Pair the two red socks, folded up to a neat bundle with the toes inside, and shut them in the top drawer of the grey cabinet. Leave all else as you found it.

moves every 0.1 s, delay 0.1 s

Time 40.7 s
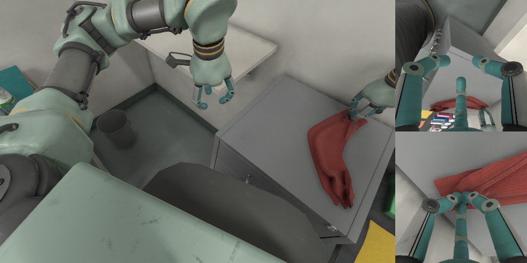C556 R637619345504600504403503524000t500493648i506504648m493504648e621556273 L509588334511599511472493596040t500528647i524486647m476486646e440552347

R499498498501500500500t500509495i488492492m511493493
R499495498504500502500t500522486i472483478m526484479
R500491499508500506500t500532477i462477463m537479464
R500487500512500509500t500534475i460476459m539478461
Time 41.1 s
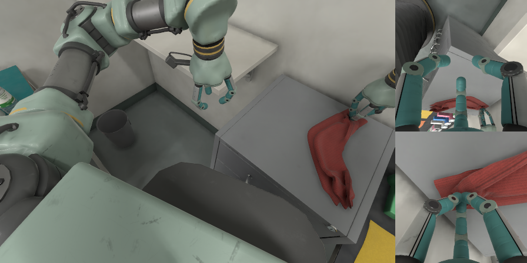C556 R637618345504600505403502524000t500495648i505504649m494503648e621556272 L509588334511599511472493596040t500528647i524486647m476486646e440552347

R501484501515499512500
R501482501517499514500i461476459m538477461
R502482502519499514500
R502483503519499515500
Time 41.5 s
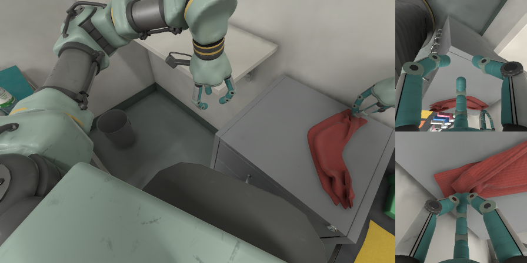C556 R637615346493598518403489523000t500496648i505504649m495504648e626557266 L509588334511599511472493596040t500528647i524486647m476486646e440552347

R502486503519500515500
R501487504519499515500t500500499i499498498m502498499
R501489503518499514500
R501489503517500513500m502498498
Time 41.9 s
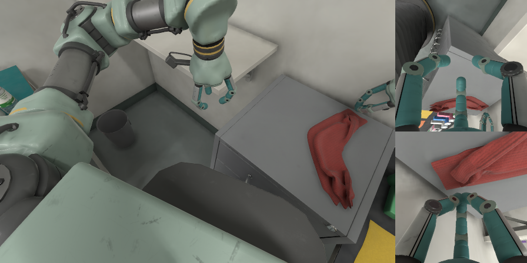C556 R637610348477590537407469518000t500495648i505504649m494504648e631561258 L509588334511599511472493596040t500528647i524486647m476486646e440552347

R501490503514500511500t500505497i494496496m506496496
R501493501510500508500t500508496i490494494m510494494
R500495501t500506497i492495495m508495495
Rt500504498i495496497m505497497
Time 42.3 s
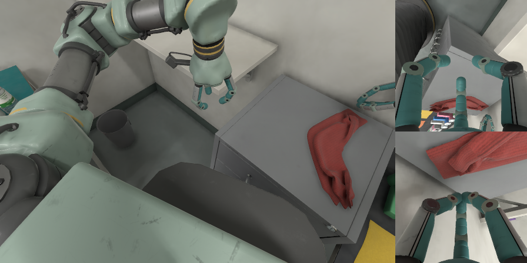C556 R637607350466580550411455512000t500494648i506504648m494504648e633565254 L509588334511599511472493596040t500528647i524486647m476486646e440552347

hold
Ri494497497
Rm506497497
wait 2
R497499499
hold
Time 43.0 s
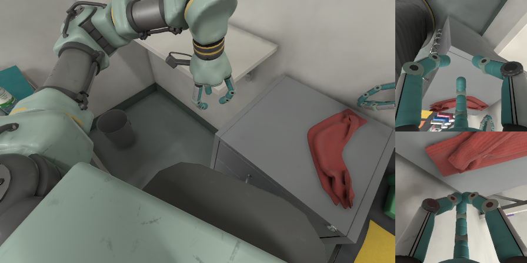C556 R637607350465578552412454511000t500493648i506505648m493504648e633566253 L509588334511599511472493596040t500528647i524486647m476486646e440552347

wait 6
Rm505497497
hold
hold
hold
Rm506497497
hold
hold
hold
hold
Rt500503498
hold
Ri494496496
Rt500504497m506497496
hold
R498499498497500497500t500500498i498499497m502500497
R498501496492500493500t500489500i508505499m492505499
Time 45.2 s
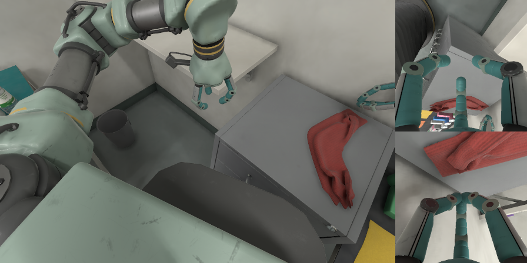C556 R637607350465578552412454511000t500493647i506504648m494504647e633566253 L509588334511599511472493596040t500528647i524486647m476486646e440552347

R496502495487500489500t500482500i515509499m485509500
R496503493483501487500
R495504493481501485500t500491500
R496504492480501484500m496502500
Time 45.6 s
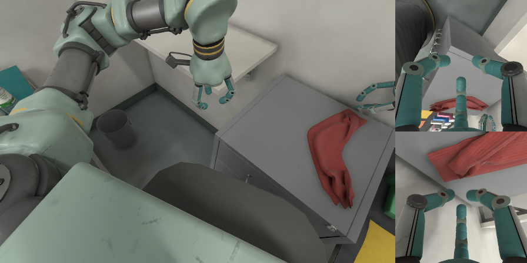C556 R637608349472586543408463515027t500477646i517511646m482511647e632563256 L509588334511599511472493596040t500528647i524486647m476486646e440552347

R496504492480501484500
R496505492480501484500i501500500
R497505492480501484500t500501500i500499500m500499500
R497506492481501484500
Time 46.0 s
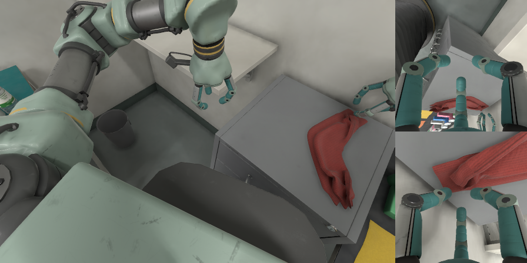C556 R636611346487596524404482522035t500474646i521513647m478513647e629557262 L509588334511599511472493596040t500528647i524486647m476486646e440552347

R497510493484501487500
R498516495489500491500
R498521496494500495500
R499522497
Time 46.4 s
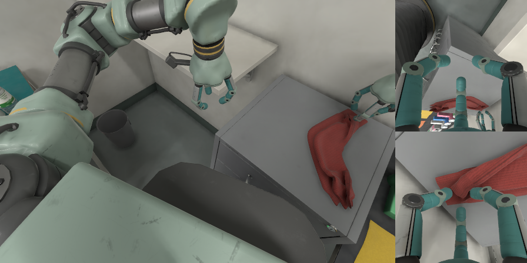C556 R636614343502600507403500524033t500475646i521512646m478512647e624554269 L509588334511599511472493596040t500528647i524486647m476486646e440552347

R499516498499500499500
hold
hold
hold
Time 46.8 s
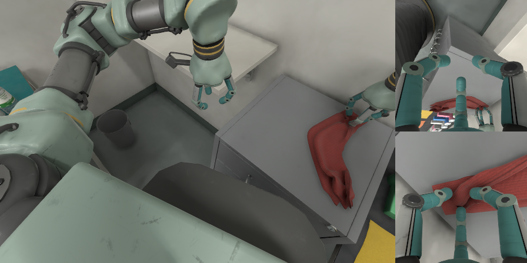C556 R636620343504600504403503524033t500475646i521512646m479512647e623556270 L509588334511599511472493596040t500528647i524486647m476486646e440552347

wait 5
R500499499i500501500
hold
hold
R499499498
hold
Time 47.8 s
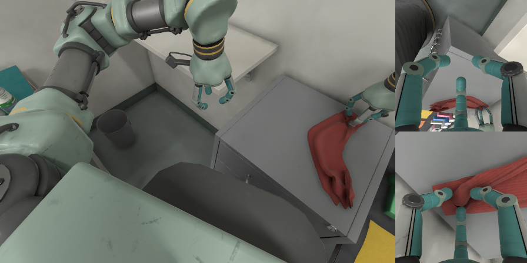C556 R636620343504600504403503524033t500475646i521512646m479512647e623557271 L509588334511599511472493596040t500528647i524486647m476486646e440552347

Ri500500501
Rt500504500i496498500m505497499
R498499498m505497500
R497499498t500504500i496497500
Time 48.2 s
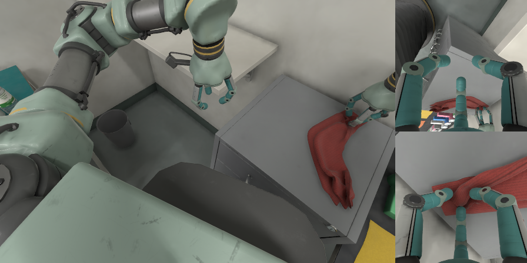C556 R636620343504600504403503524029t500478646i520512647m481511646e623557270 L509588334511599511472493596040t500528647i524486647m476486646e440552347

R498499498t500504500i496497500m504498500
R499499499t500504500i496497500m505498500
Rt500504500i496498500m505498500
Rt500504500i496498500m505497500
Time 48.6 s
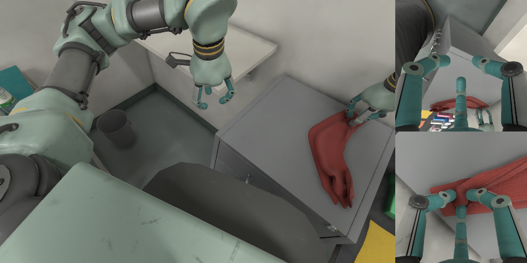C556 R636620343504600504403503524018t500483646i515509647m486508647e623557270 L509588334511599511472493596040t500528647i524486647m476486646e440552347

Rt500504500i496498500m505497500
Rt500504500i495498500m505497500
Rt500505500i495497500m505497499
Rt500505500i495497499m506496499
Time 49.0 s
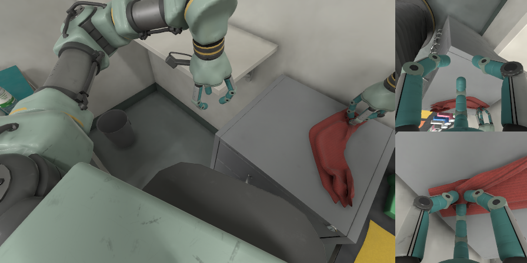C556 R636620343504600504403503524009t500487647i512506647m490506648e623557270 L509588334511599511472493596040t500528647i524486647m476486646e440552347

Rt500505500i495497499m506496499
Rt500506500i494497500m507496499
Rt500507499i494497499m503498498
Rt500504498i496498498m506496497
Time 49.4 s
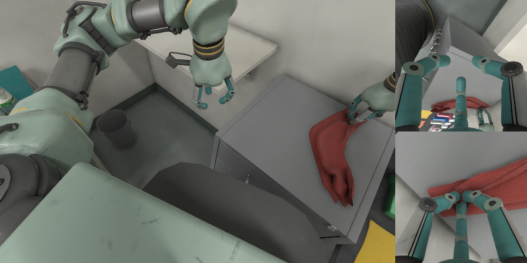C556 R636620343504600504403503524005t500490648i509505649m491506649e623557270 L509588334511599511472493596040t500528647i524486647m476486646e440552347

Rt500515492i482490489m520488488
R499498499502500501500t500525484i470483476m533480474
R500494500505500504500t500533476i462478463m541476460
R500489501510500507500
R500485502514500510500
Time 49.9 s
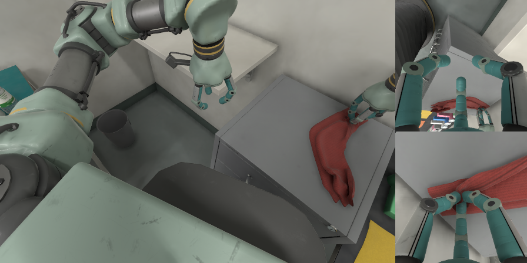C556 R636619343502600507403500524002t500491648i509504648m493505649e624557269 L509588334511599511472493596040t500528647i524486647m476486646e440552347

R501482502516499512500
R501481503518499514500
R501482504518499514500
R500484506519499515500
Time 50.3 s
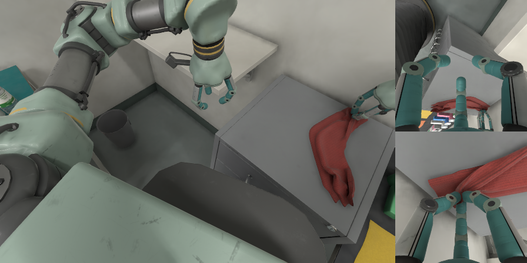C556 R636615345489597523404484522002t500491648i509505648m493505649e628558263 L509588334511599511472493596040t500528647i524486647m476486646e440552347

R500485507519500515500
R499487508519500515500
R499488507518500514500
R499489506516499513500
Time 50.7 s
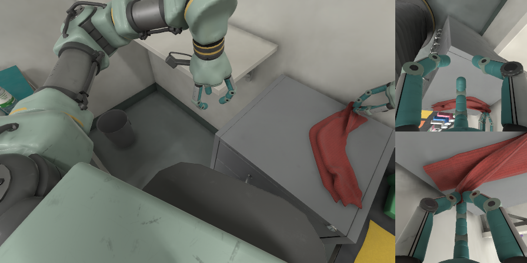C556 R636611348474588541408465517002t500491648i509505648m493505649e632562256 L509588334511599511472493596040t500528647i524486647m476486646e440552347

R500491505513499510500
hold
hold
hold
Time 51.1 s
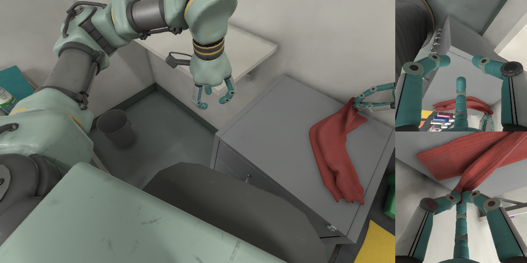C556 R636608350465579551412454511002t500491648i509505648m493505649e633566253 L509588334511599511472493596040t500528647i524486647m476486646e440552347

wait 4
R498498499
hold
hold
R498498499
hold
hold
R500507499504500502500
R502516500508501504500
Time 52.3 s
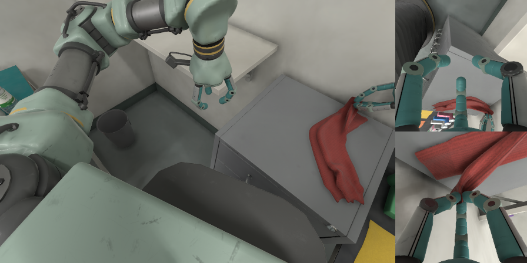C556 R635608350465578551412454511002t500491648i509505648m493505649e633567253 L509588334511599511472493596040t500528647i524486647m476486646e440552347

R505525498511501506500
R508527495512501507500
R512523488511500506500
R515517482509500504500
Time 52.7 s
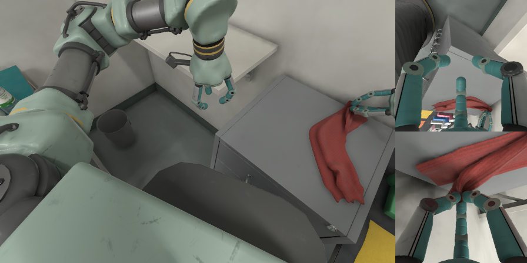C556 R637614350462572558414449507002t500491648i509505648m493505649e633573250 L509588334511599511472493596040t500528647i524486647m476486646e440552347

R515511479506500503500
R514507479
R510504484
R505501490
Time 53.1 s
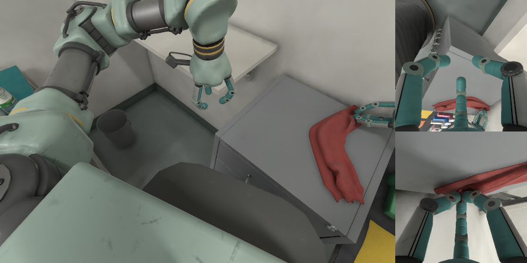C556 R641619345459565564417445503002t500491648i508505648m493505649e634578244 L509588334511599511472493596040t500528647i524486647m476486646e440552347

hold
hold
hold
hold
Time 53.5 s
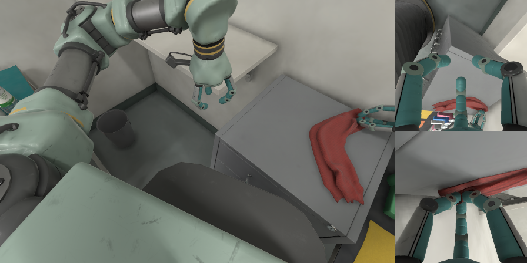C556 R643620343458565564417444502002t500491648i508505648m493505649e634578243 L509588335511599511472493596040t500528647i524486647m476486646e440552347

R499497499t500528480i466481469m536479466
R500495498t500510491i484491486m517490485
R501494497t500488498i507504497m492504496
R501493497t500480499i516510499m482510498
R500493497t500479501i519512501m480512500
R500493497t500488501i513508502m486508501
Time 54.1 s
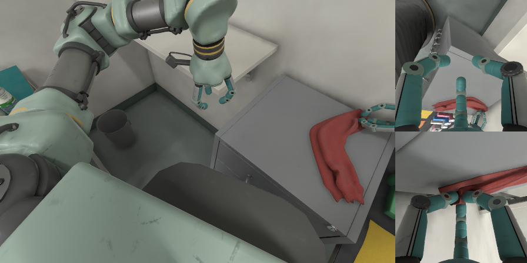C556 R644619343459565564417444503016t500481645i513507645m487507645e634578242 L509588335511599511472493596040t500528647i524486647m476486646e440552347

R500493497t500497501i505503501m495503501
R501492496500500499500
R500488493497497496500t500502499i496498499m503498499
R498482490495494492500t500506498i491495497m508495497
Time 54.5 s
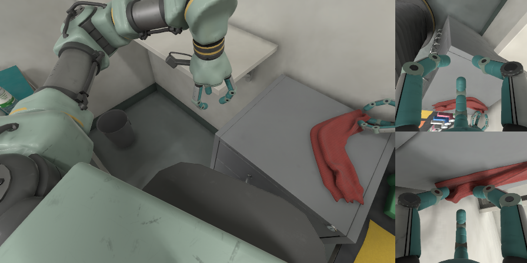C556 R644617342459565564417445502044t500470647i526515647m474515647e635577242 L509588335511599511472493596040t500528647i524486647m476486646e440552347

R494476484492490488500t500501500i500501500m501500500
R489475478490488486500t500498501i503502501m498501501
R480477469488487484500t500497501
R471482461487486483500m498501501
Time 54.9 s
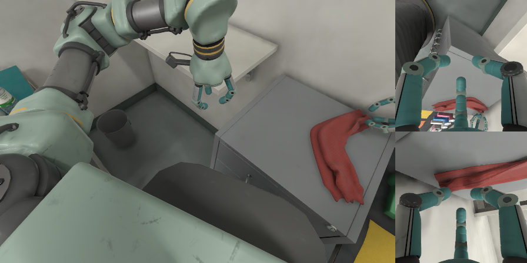C556 R644613339460571558413451500036t500473646i522513646m478513645e637571240 L509588334510599511472493596040t500528647i524486647m476486646e440552347

R463486455487486483500
R459489452487486483500
R457491451487486484500
R456491450487486484500
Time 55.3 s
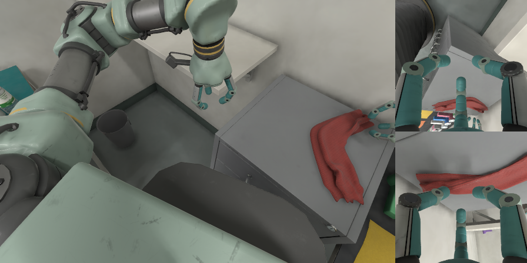C556 R636608327467584542406467492042t500471647i525515647m475514647e640564232 L509588334511599511472493596040t500528647i524486647m476486646e440552347

R455491450487485484500
R455492449488485484500
R454493449487485484500
R454494449487486484500
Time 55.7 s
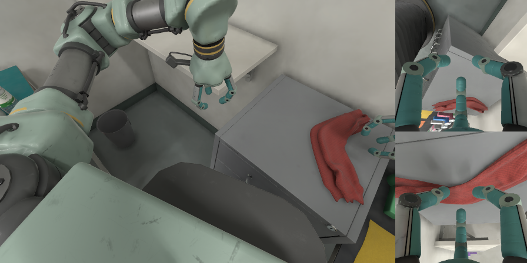C556 R623606312477594526403482481042t500471647i525515647m475514647e642559226 L509588335511599511472493596040t500528647i524486647m476486646e440552347

R453498449488486484500
R453503450489487485500
R458508456491490488500
R466509464493492491500
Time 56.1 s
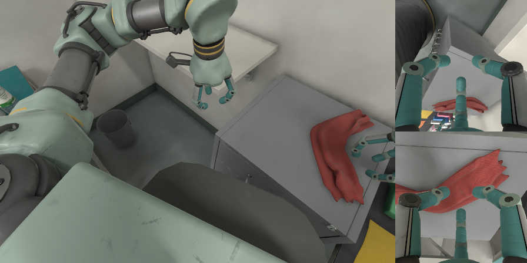C556 R609605294493599511406497467042t500471647i525515647m475514647e643555225 L509588335511599511472493596040t500528647i524486647m476486646e440552347

R478507477
hold
R494501495
hold
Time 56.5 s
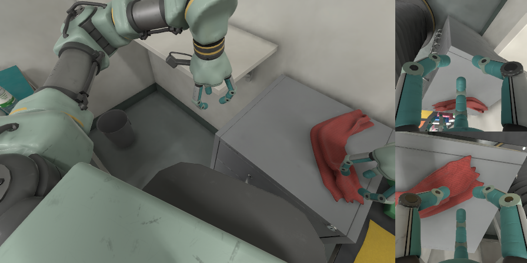C556 R601608285501600505408502461042t500471647i525515647m475514647e642555226 L510588335511599511472493596040t500528647i524486647m476486646e440552347

hold
hold
R500510502500502500500
R501521504500503500500
R501530506500504500500
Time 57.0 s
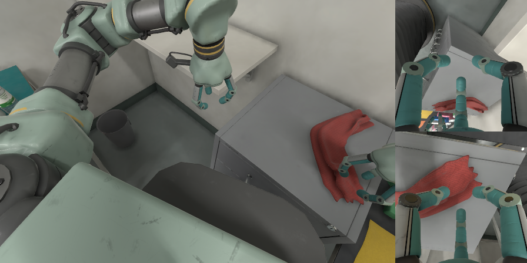C556 R600608285500600504408502460042t500471647i525515647m475514647e642555227 L509588335511599511472493596040t500528647i524486647m476486646e440552347

R501532506500504500500
R500529504
R500523501500502500500
R499514500
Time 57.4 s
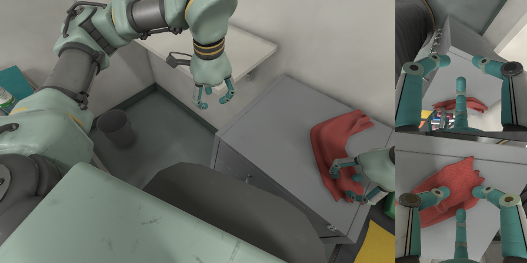C556 R601618287500600504407502464042t500471647i525515647m475514647e642560228 L509588335511599511472493596040t500528647i524486647m476486646e440552347

hold
hold
hold
hold
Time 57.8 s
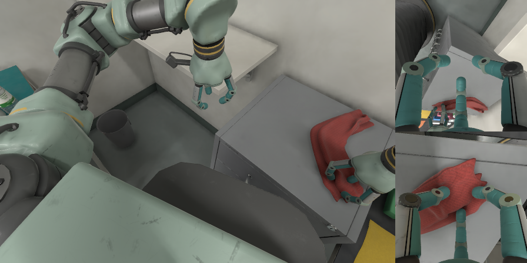C556 R601621287501600504406502465041t500471647i524514646m475514647e642562228 L510588335511599511472493596040t500528647i524486647m476486646e440552347

R500500500t500505500i497498501m505497500
hold
R500500501t500505500i497498501m505497500
Rt500505500i496498500m505497500
R499500500t500505500i496498500m505497500
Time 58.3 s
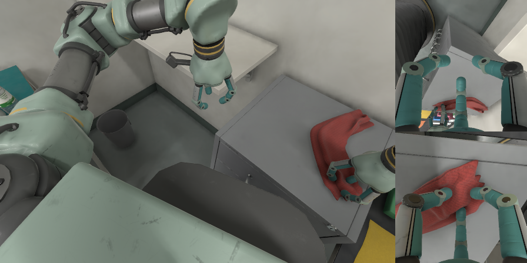C556 R601621287501600504406502465032t500476647i521512646m479512647e642562228 L510588335511599511472493596040t500528647i524486647m476486646e440552347

Rt500505500m505497500
Rt500505500i497498501m505497500
Rt500505500i497498501m505497500
Rt500505500i497498501m505497500
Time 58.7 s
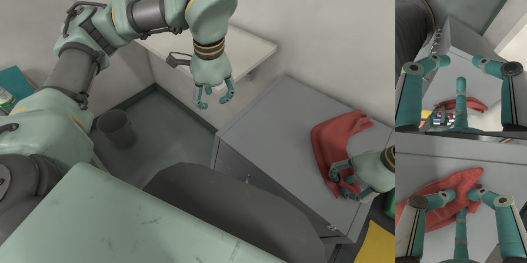C556 R601621287501600504406502465021t500482647i517510646m485509647e642562228 L510588335511599511472493596040t500528647i524486647m476486646e440552347

Rt500505500i496498500m506497499
R499500500t500505500i496498500m506497499
Rt500505500i496498500m506497499
Rt500506499i496498500m506497499
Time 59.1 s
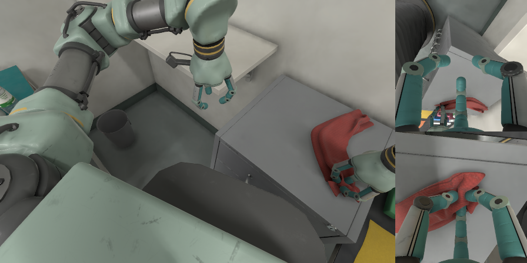C556 R601621287501600504406502465011t500487647i513508646m489506647e642562228 L510588335511599511472493596040t500528647i524486647m476486646e440552347

Rt500507499i495497500m506496499
Rt500502499i499499500m505497499
Rt500514493i485491491m517490489
Rt500525484i472483478m531482475
Rt500533477i464479467m538478462
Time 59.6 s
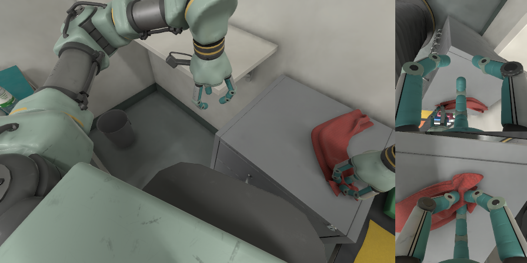C556 R601621288501600504406502465006t500489647i511506646m492505648e642562228 L510588335511599511472493596040t500528647i524486647m476486646e440552347

Ri465480468m537478463
R499499500
R498491505499503501500t500531478
R498482512497506501500
R500472524495510502500
R502466535493513502500
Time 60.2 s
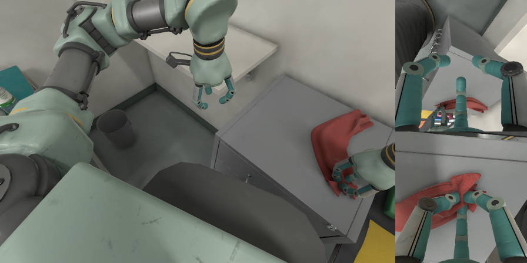C556 R601620289500600503406501467004t500491647i509506646m493506648e641561230 L509588335511599511472493596040t500528647i524486647m476486646e440552347

R505468544492516503500
R509473550491518503500
R514482552491519504500i466480469
R519489553491519504500
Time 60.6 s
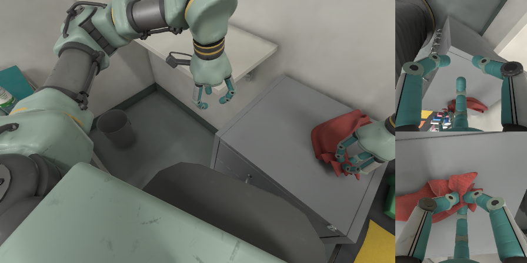C556 R602611300497600495402496482004t500491647i510506646m493506648e639557242 L509588335511599511472493596040t500528647i524486647m476486646e440552347

R524497552491518504500
R527504551491517503500
R530510549492516502500
R530514546493515502500
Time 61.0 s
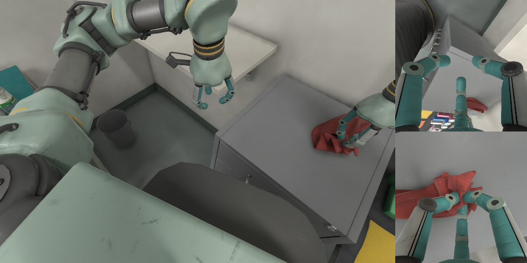C556 R609609316491599486400491502004t500491647i510506646m493506648e632554256 L509588335511599511472493596040t500528647i524486647m476486646e440552347

R528516540495512502500
R524515532496510501500
R516511521
hold
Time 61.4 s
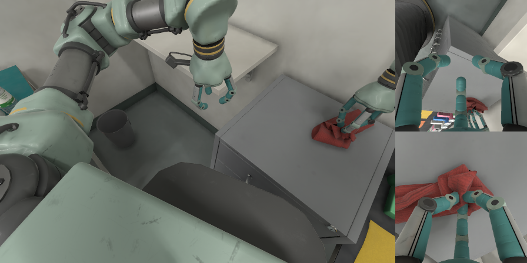C556 R617613329486597480402489516004t500491647i510506646m494507648e623554270 L509588334511599511472493596040t500528647i524486647m476486646e440552347

hold
hold
hold
hold
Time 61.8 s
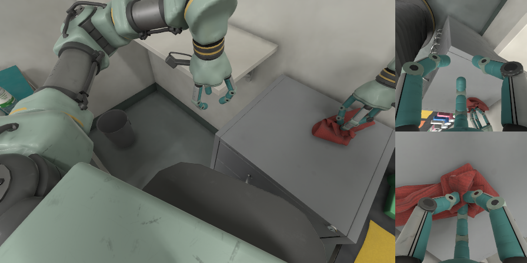C556 R619615333485597480402489519004t500491647i510506646m494507647e620555274 L509588334511599511472493596040t500528647i524486647m476486646e440552347

hold
hold
R500499498
hold
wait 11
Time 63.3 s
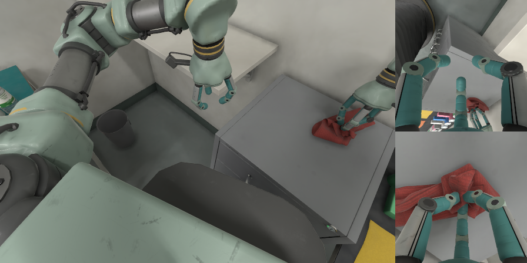C556 R620615332486597480402489519003t500491647i510505646m494507647e620555273 L509588334511599511472493596040t500528647i524486647m476486646e440552347

hold
hold
hold
hold
hold
hold
hold
hold
hold
hold
hold
hold
hold
hold
hold
hold
hold
hold
hold
hold
hold
hold
hold
hold
hold
Rm535476464
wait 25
R499498499501500499500m534476465
R499497498503500498500t500521486i473486479m525481476
R499496498505500496500t500500496i494498494m503495493
R499495497507500495500t500483500i511509500m483506499
